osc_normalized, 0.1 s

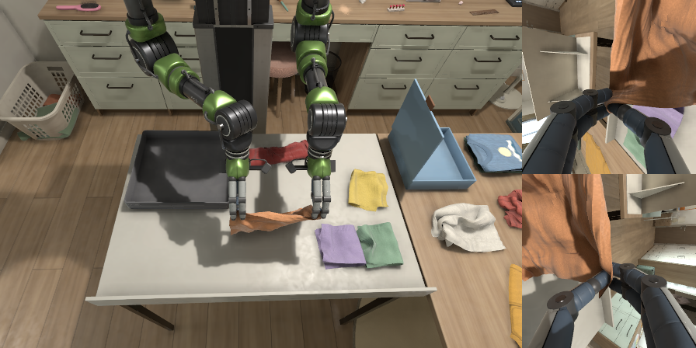R 494 11 187, 81 -1 -58, 58 0 81, 0, tips 0 -6 146, 12 4 147, -12 6 148. L 495 217 186, 81 -1 -58, -58 1 -81, 0, tips 0 5 145, 12 -5 147, -12 -4 147. Base. Camera 828 35 868, -55 5 -83, 4 100 3

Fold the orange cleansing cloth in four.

[0.051, -0.002, -0.038, -0.001, 0.026, 0.000, 1.00, 0.000, 0.000, 0.000, 0.000, 0.000, 0.000, 0.000, 0.000, 0.000, 0.051, -0.002, -0.038, -0.001, 0.025, -0.001, 1.00, 0.000, 0.000, 0.000, 0.000, 0.000, 0.000, 0.000, 0.000, 0.000, 0.000, 0.000, 0.000]
